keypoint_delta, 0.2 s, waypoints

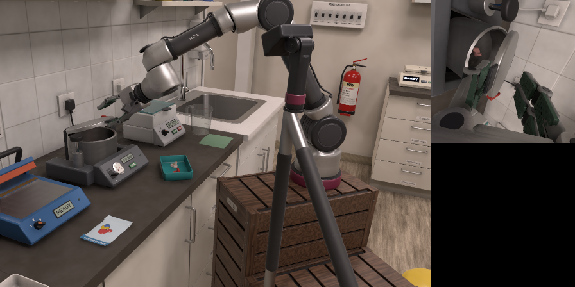R -329 380 1221, -77 55 33, -51 -83 20, 51. Camera 598, 2 36 93, 100 -5 0

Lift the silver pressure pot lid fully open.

R476447510487486505498489501
